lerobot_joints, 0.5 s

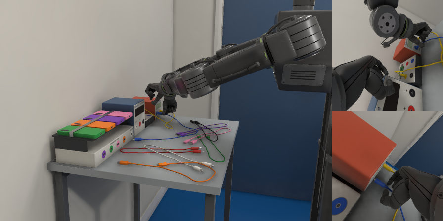R joints 69 39 -95 58 55 -71 127, 612 -384 842, 17 17 -97, -1 -98 -18, 6, tips 15 26 91, 15 53 92, 5 37 62, -8 34 55, -18 32 50. L joints 64 -6 -86 61 5 -36 44, 624 -198 954, 56 -7 -82, -52 74 -42, 6, tips 14 -26 90, 15 -52 91, 5 -36 62, -8 -34 56, -18 -33 50. Torso joints 783. Base. Camera 178 1122 1255, 26 -93 -24, -96 -27 1
{"right_j1.pos": 69.3, "right_j2.pos": 39.5, "right_j3.pos": -95.2, "right_j4.pos": 58.5, "right_j5.pos": 55.5, "right_j6.pos": -71.1, "right_j7.pos": 126.8, "right_grip.pos": 8, "right_thumb_x.pos": 14.6, "right_thumb_y.pos": 26.3, "right_thumb_z.pos": 90.7, "right_index_x.pos": 14.8, "right_index_y.pos": 53.3, "right_index_z.pos": 91.6, "right_middle_x.pos": 5.2, "right_middle_y.pos": 36.8, "right_middle_z.pos": 62.2, "right_ring_x.pos": -8.0, "right_ring_y.pos": 33.8, "right_ring_z.pos": 55.2, "right_little_x.pos": -17.5, "right_little_y.pos": 32.4, "right_little_z.pos": 49.8, "left_j1.pos": 64.2, "left_j2.pos": -5.5, "left_j3.pos": -86.4, "left_j4.pos": 60.9, "left_j5.pos": 5.1, "left_j6.pos": -36.5, "left_j7.pos": 44.1, "left_grip.pos": 8, "left_thumb_x.pos": 14.2, "left_thumb_y.pos": -25.6, "left_thumb_z.pos": 90.2, "left_index_x.pos": 15.0, "left_index_y.pos": -52.4, "left_index_z.pos": 91.1, "left_middle_x.pos": 5.4, "left_middle_y.pos": -36.2, "left_middle_z.pos": 62.3, "left_ring_x.pos": -8.2, "left_ring_y.pos": -33.8, "left_ring_z.pos": 55.9, "left_little_x.pos": -17.7, "left_little_y.pos": -32.6, "left_little_z.pos": 50.5, "t1.pos": 783.3, "forward.pos": 0.0, "left.pos": 0.0, "turn_left.pos": 0.0}

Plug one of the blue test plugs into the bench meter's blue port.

{"right_j1.pos": 69.3, "right_j2.pos": 39.1, "right_j3.pos": -95.1, "right_j4.pos": 57.9, "right_j5.pos": 55.5, "right_j6.pos": -71.0, "right_j7.pos": 126.6, "right_grip.pos": 1, "right_thumb_x.pos": 14.6, "right_thumb_y.pos": 29.2, "right_thumb_z.pos": 90.7, "right_index_x.pos": 15.8, "right_index_y.pos": 48.3, "right_index_z.pos": 91.6, "right_middle_x.pos": 5.2, "right_middle_y.pos": 36.9, "right_middle_z.pos": 62.2, "right_ring_x.pos": -8.0, "right_ring_y.pos": 33.8, "right_ring_z.pos": 55.2, "right_little_x.pos": -17.4, "right_little_y.pos": 32.4, "right_little_z.pos": 50.0, "left_j1.pos": 64.2, "left_j2.pos": -5.5, "left_j3.pos": -86.4, "left_j4.pos": 60.9, "left_j5.pos": 5.0, "left_j6.pos": -36.4, "left_j7.pos": 44.1, "left_grip.pos": 8, "left_thumb_x.pos": 14.2, "left_thumb_y.pos": -25.8, "left_thumb_z.pos": 89.9, "left_index_x.pos": 14.9, "left_index_y.pos": -52.4, "left_index_z.pos": 90.9, "left_middle_x.pos": 5.4, "left_middle_y.pos": -36.2, "left_middle_z.pos": 62.9, "left_ring_x.pos": -8.3, "left_ring_y.pos": -34.6, "left_ring_z.pos": 55.6, "left_little_x.pos": -17.4, "left_little_y.pos": -32.6, "left_little_z.pos": 50.8, "t1.pos": 783.3, "forward.pos": 0.1, "left.pos": 0.0, "turn_left.pos": 0.0}
